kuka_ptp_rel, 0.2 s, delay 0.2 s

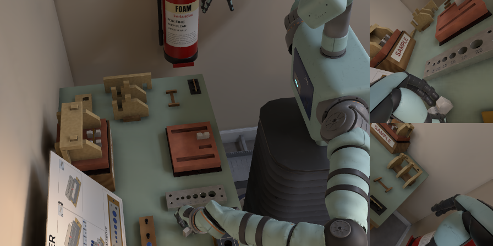R joints -49 76 83 135 123 -92 52, 291 -422 1092, 0 0 -100, 100 0 0, 81, tips 13 -10 103, 18 89 104, 3 90 105. L joints 53 87 -64 109 112 -39 -16, 466 303 864, 0 0 -100, -62 78 0, 23, tips 13 -21 105, 20 -56 105, 5 -57 105. Torso joints 226. Base. Camera 544 898 1931, -7 -68 -73, -100 10 1

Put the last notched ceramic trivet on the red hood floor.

L: PTP_REL {A1 -0.03, A2 -0.05, A3 0.01, A4 -0.08, A5 0.03, A6 0.00, A7 -0.08}
L: GRIP(9.9)
L: SET_thumb({thumb_x 0.1, thumb_y -3.6, thumb_z 0.0})
L: SET_index({index_x 0.0, index_y 3.0, index_z 0.1})
L: SET_middle({middle_x 0.0, middle_y 3.0, middle_z 0.0})
